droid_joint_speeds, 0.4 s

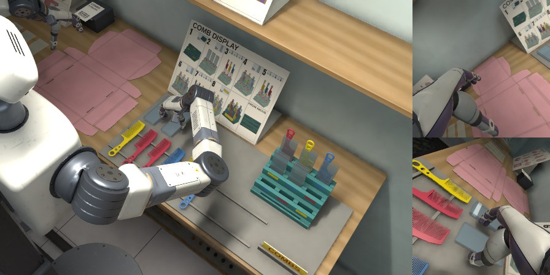R joints 52 15 -68 63 84 -59 -57, 564 15 50, 0 0 -100, 0 100 0, 68, tips 15 5 125, 23 89 126, 7 88 126, -10 40 66, -21 39 59. L joints 84 91 -85 124 67 -59 40, 468 391 294, 0 0 -100, -100 0 0, 96, tips 15 12 123, 21 -106 124, 4 -106 125, -13 -107 122, -28 -104 102. Torso joints 795. Camera -146 -618 1272, 48 33 -81, 61 -79 4

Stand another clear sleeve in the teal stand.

[-0.01, -0.02, 0.00, -0.05, 0.00, 0.01, -0.03, 0.35, 0.000, 0.012, 0.001, -0.001, -0.011, 0.000, 0.000, -0.012, 0.000, 0.000, 0.000, 0.000, 0.000, 0.000, 0.000, 0.00, 0.00, 0.00, 0.00, 0.00, 0.00, 0.00, 0.00, 0.000, 0.000, 0.000, 0.000, 0.000, 0.000, 0.000, 0.000, 0.000, 0.000, 0.000, 0.000, 0.000, 0.000, 0.000, 0.000]
